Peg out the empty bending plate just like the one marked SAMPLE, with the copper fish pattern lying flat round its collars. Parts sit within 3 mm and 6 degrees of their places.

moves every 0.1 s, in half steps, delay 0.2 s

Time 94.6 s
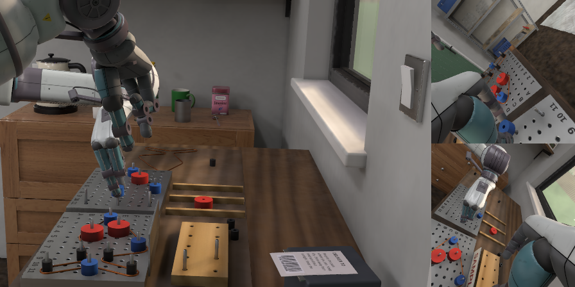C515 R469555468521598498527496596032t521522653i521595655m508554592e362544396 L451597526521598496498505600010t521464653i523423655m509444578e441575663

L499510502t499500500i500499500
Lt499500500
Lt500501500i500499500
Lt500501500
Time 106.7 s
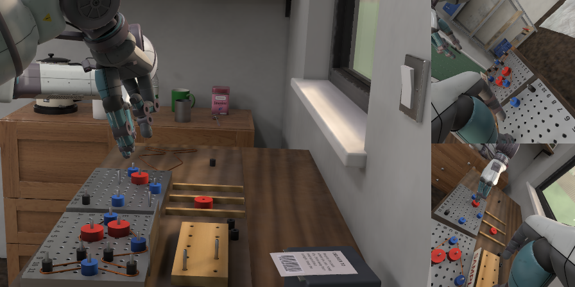C515 R469555468521598499527496596032t521522653i521595655m508554592e362543396 L454583554520598496498505600015t521466653i523417655m508446593e429571686

L563508587
L562512586
L562516586e463504538
L560518587e464504533
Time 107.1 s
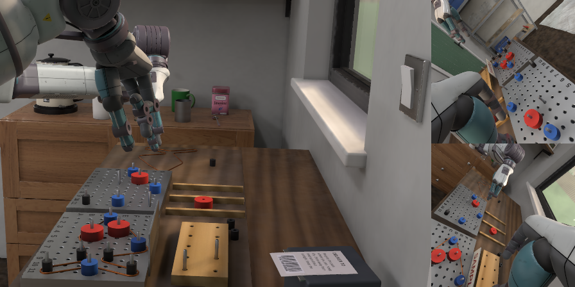C515 R469555468521598499527496596032t521522653i521595655m508554592e362544396 L468584573520598496498505600015t521466654i523417655m508446593e419573698

L560518587e466506530
L562520586e474506523
L562524586e479506519
L560528585e482506514
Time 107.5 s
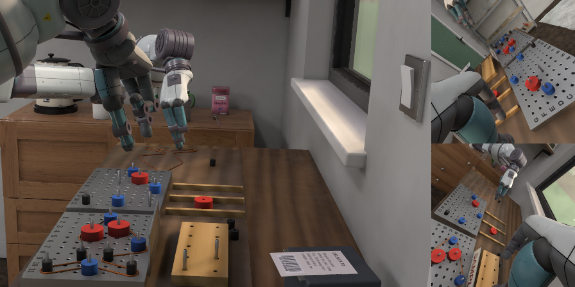C515 R469555468521598499527496596032t521522653i521595655m508554592e361543396 L481588591520598495498505600015t521466653i523417655m508446593e411574705

L558530581
L549530569
L538532557
L526532536
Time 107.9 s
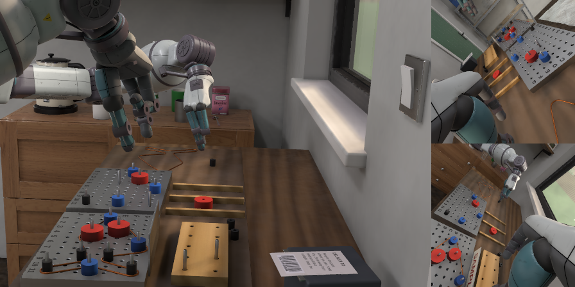C515 R469555468521598499527496596032t521522653i521595655m508554592e362543396 L493593609520598495498505600015t521466653i523417655m508446593e407576708

L514530518
L505518506
hold
hold
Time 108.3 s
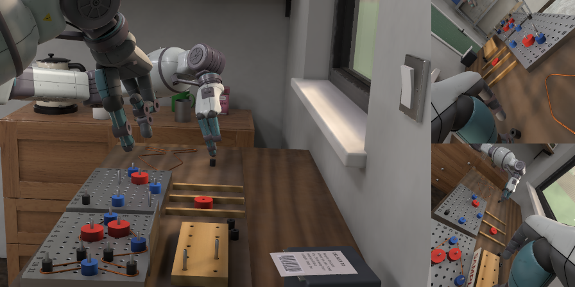C515 R469555468521598498527496596032t521522653i521595655m508554592e362543396 L500600618520598496498505600015t521466654i523417655m508446593e406579709

L500500500
L500502500
L500510500
L500516500
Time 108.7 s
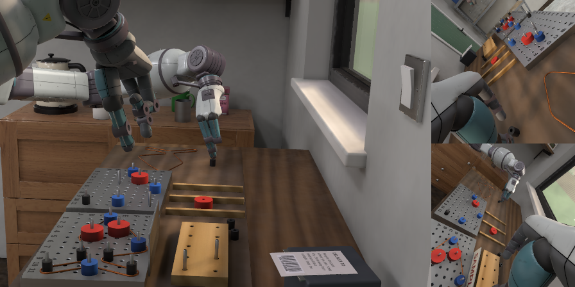C515 R469555468521598498527496596032t521522653i521595655m508554592e362543396 L500601618521598496498504600015t521466654i523417655m508446593e406579709

L500522500
L500524500t500497500i500501500
L500520500t500494500i500504500e496502502
L500512500e499498502
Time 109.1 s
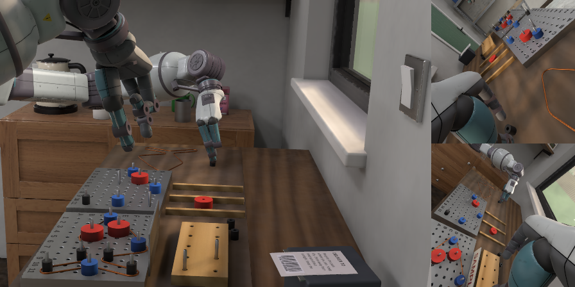C515 R469555468521598498527496596032t521522653i521595655m508554592e362543396 L500604618521598496498504600015t521466654i523417655m508446593e405580709

L500504500t500495500i500505500
Lt500495500i501505500
Lt500495500i501505500
Lt500495500i501505500
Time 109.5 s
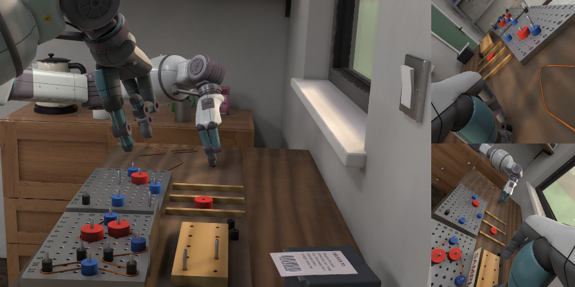C515 R469555468521598498527496596032t521522653i521595655m508554592e362543396 L500607618521598496498504600006t522460654i523422655m508446593e404581709

L498498499t500498499i500501499
L498486496t500495498i500504498m500500498
L498472489t501493498i501506498m500501496
L490462466t501493498
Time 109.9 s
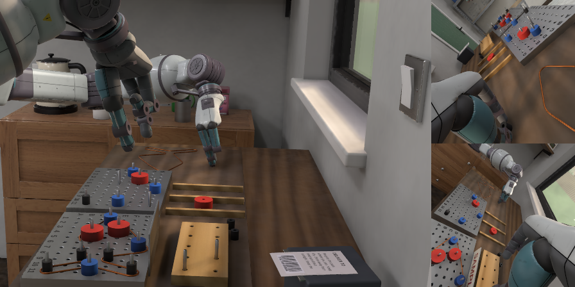C515 R469555468521598498527496596032t521522653i521595655m508554592e362543396 L499606618521598496498504600002t521457654i524425655m508446593e404581710

L480460439m500500496
L470460417m500500496e531482478
L467464405i500506498m500500496
L466468400m500500496
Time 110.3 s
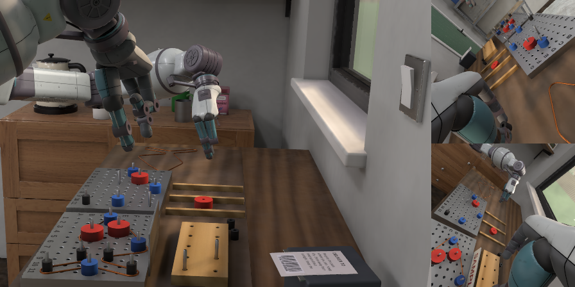C515 R469555468521598498527496596032t521522653i521595655m508554592e362543396 L497599609521598496498504600000t521456653i524425655m508446588e408579707

L464474398
L464476398m500500496e542488459
L466478397e544486455
L464480396m500500496e546488449
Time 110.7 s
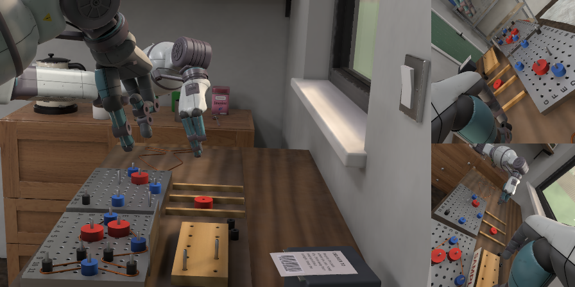C515 R469555468521598498527496596032t521522653i521595655m508554592e362543396 L489592588520598497498504600000t521456653i524425654m508446584e416577700

L464482396e547492445
L464484396m500499498e545488444
L463488397
L464490396
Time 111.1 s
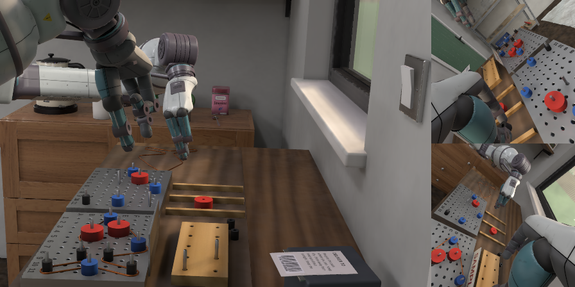C515 R469555468521598498527496596032t521522653i521595655m508554592e362543396 L482588565520598497498504600000t521456653i524425654m509446579e426574689

L464492396
L463500397
L466506402e536494430
L472512416e527496441
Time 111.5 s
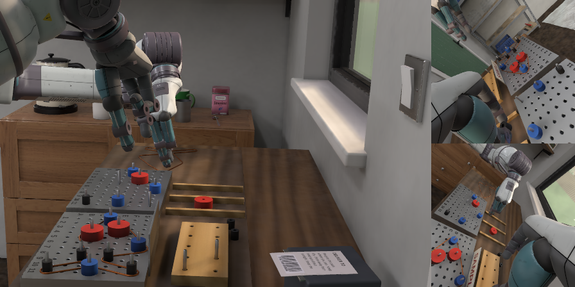C515 R469555468521598498527496596032t521522653i521595655m508554592e362543396 L474586543520598497498504600001t521456653i524425654m509445579e436572675

L478520435
L486526461
L493526483
L498516496
